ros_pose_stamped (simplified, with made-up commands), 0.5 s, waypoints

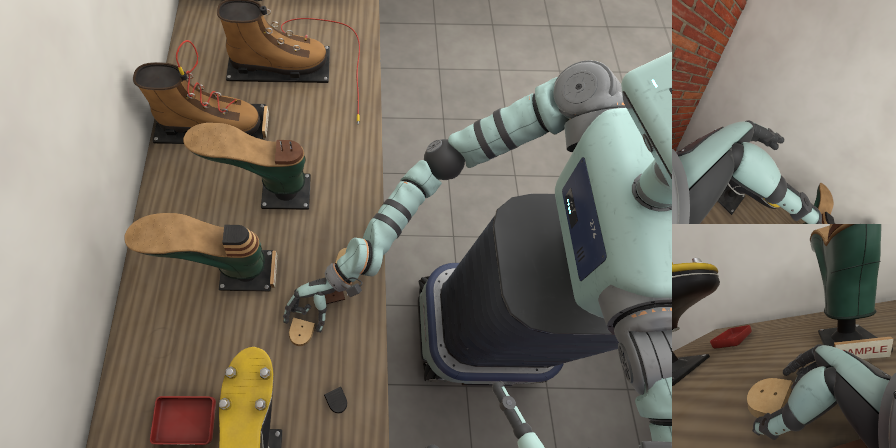R 616 133 17, 20 81 -56, 97 -24 0, 42, tips 13 2 105, 12 77 106, 5 37 62. L 398 333 509, 63 -75 -18, -76 -65 2, 81, tips 13 10 103, 18 -89 104, 3 -89 105. Camera 542 336 1052, 0 -39 -92, -100 -1 0
right_pose: {position: {x: 0.6162, y: 0.1331, z: 0.0166}, orientation: {x: -0.694, y: -0.544, z: -0.370, w: 0.292}}
right_gripper: {position: 0.0422}
right_thumb: {thumb_x: 0.0130, thumb_y: 0.0018, thumb_z: 0.1047}
right_index: {index_x: 0.0124, index_y: 0.0767, index_z: 0.1055}
right_middle: {middle_x: 0.0055, middle_y: 0.0366, middle_z: 0.0622}
left_pose: {position: {x: 0.3979, y: 0.3332, z: 0.5089}, orientation: {x: 0.700, y: -0.315, z: 0.578, w: 0.277}}
left_gripper: {position: 0.0806}
left_thumb: {thumb_x: 0.0127, thumb_y: 0.0103, thumb_z: 0.1033}
left_index: {index_x: 0.0178, index_y: -0.0890, index_z: 0.1043}
left_middle: {middle_x: 0.0034, middle_y: -0.0895, middle_z: 0.1053}

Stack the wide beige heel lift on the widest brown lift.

right_pose: {position: {x: 0.6200, y: 0.1434, z: 0.0086}, orientation: {x: -0.695, y: -0.544, z: -0.370, w: 0.291}}
right_gripper: {position: 0.0322}
right_thumb: {thumb_x: 0.0123, thumb_y: 0.0082, thumb_z: 0.1047}
right_index: {index_x: 0.0128, index_y: 0.0683, index_z: 0.1055}
right_middle: {middle_x: 0.0055, middle_y: 0.0366, middle_z: 0.0613}
left_pose: {position: {x: 0.3974, y: 0.3324, z: 0.5089}, orientation: {x: 0.700, y: -0.315, z: 0.578, w: 0.277}}
